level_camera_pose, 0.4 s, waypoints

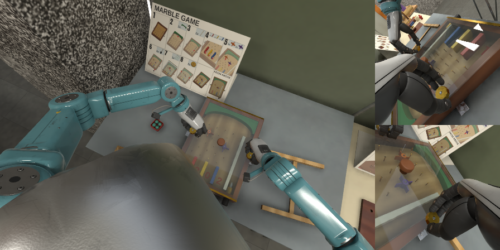R 247 736 194, 1 100 -1, -1 1 100, 18, tips 11 29 124, 24 61 125, 6 63 125. L 29 736 295, 1 100 0, -86 1 50, 29, tips 15 -24 125, 24 -69 125, 7 -69 125. Base. Camera 808, 1 92 40, 100 -1 0
R562684298501600499499501600018t500500500i500500500m500500500 L507684324501600500414501550029t500500500i500500500m500500500 B500500500

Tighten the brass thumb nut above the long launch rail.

R562684298501600500483500599003t509521493i498490497m499488495 L507684324501600501414501550030
